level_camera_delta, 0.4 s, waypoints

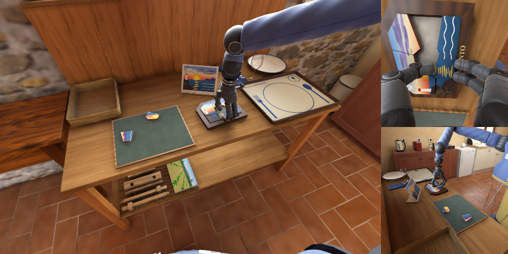R 159 597 617, 0 100 0, 38 0 -93, 39, tips 0 -32 159, 15 29 160, -15 30 160. Camera 627, 0 75 66, 100 0 0

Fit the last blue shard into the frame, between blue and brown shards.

R500501500500499500505t500497500i500503500m500503500
